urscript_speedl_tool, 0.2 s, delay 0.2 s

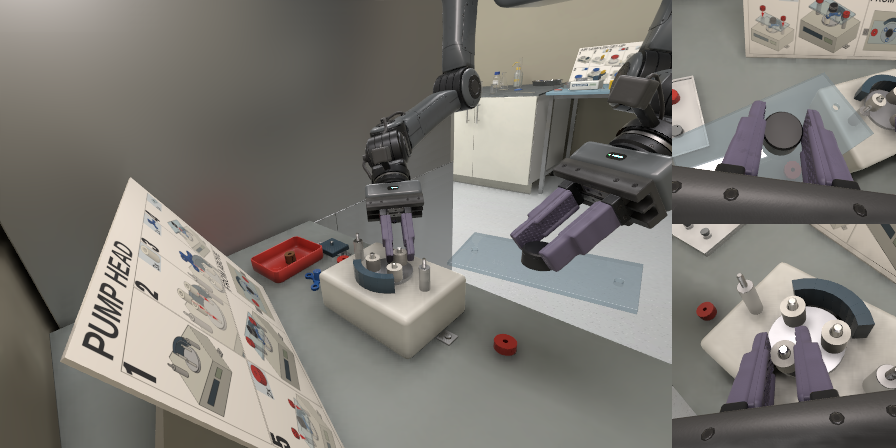R 68 282 494, -5 59 -81, -100 0 6, 21. L 191 196 326, -80 57 -18, -21 0 98, 33. Base. Camera 1199, -5 41 91, 99 12 0

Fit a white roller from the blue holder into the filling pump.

speedl(in_tool([0.000, 0.000, 0.000, 0.00, 0.00, 0.00]), a=5) # right
rq_move(164) # right
speedl(in_tool([0.000, 0.000, 0.000, 0.00, 0.00, 0.00]), a=5) # left
rq_move(189) # left
set_base([0.000, 0.000, 0.00])
